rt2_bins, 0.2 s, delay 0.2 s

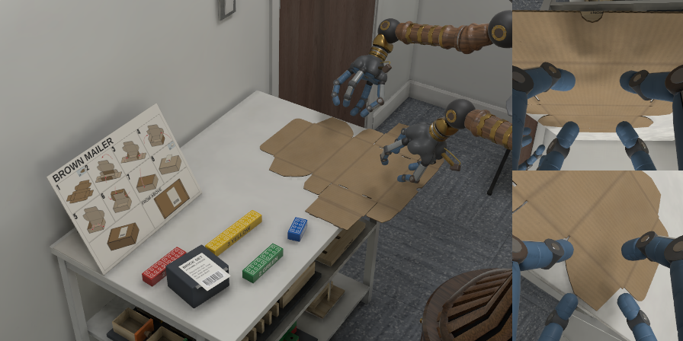R 703 71 78, -10 73 -68, 97 22 9, 80, tips 0 -50 179, 49 0 179, 0 49 179, -49 0 179. L 397 192 74, 55 10 -83, -72 57 -40, 75, tips 0 47 179, 47 0 179, 0 -47 179, -47 0 179. Base. Camera -700 1735 1445, 60 -53 -60, -67 -74 -1

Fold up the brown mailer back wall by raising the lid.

0 133 132 123 128 129 127 150 128 128 128 128 128 128 128 128 128 128 128 128 126 127 123 129 128 129 157 128 128 128 128 128 128 128 128 128 128 128 128 128 128 128
